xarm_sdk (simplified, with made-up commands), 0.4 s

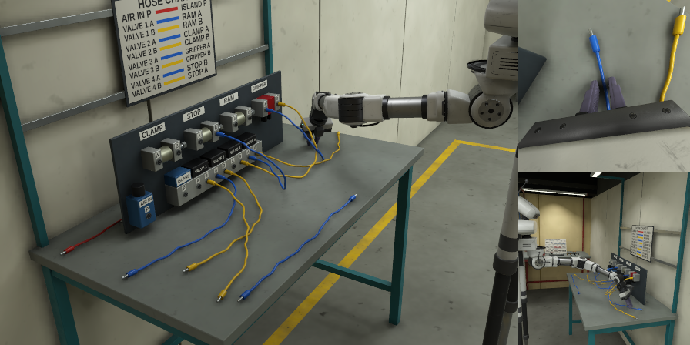R 913 -254 17, 36 -34 -87, -68 -73 0, 19. Base. Camera -38 1476 769, 52 -75 -41, -83 -56 -4
arm.set_servo_cartesian([912.7, -254.5, 16.7, -180.0, -29.7, -43.0])
arm.set_gripper_position(148)
base.move(0.0, 0.0, 0.0)

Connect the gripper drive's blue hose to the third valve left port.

arm.set_servo_cartesian([912.8, -255.8, 24.2, -180.0, -29.7, -43.0])
arm.set_gripper_position(197)
base.move(0.1, 0.0, 0.0)
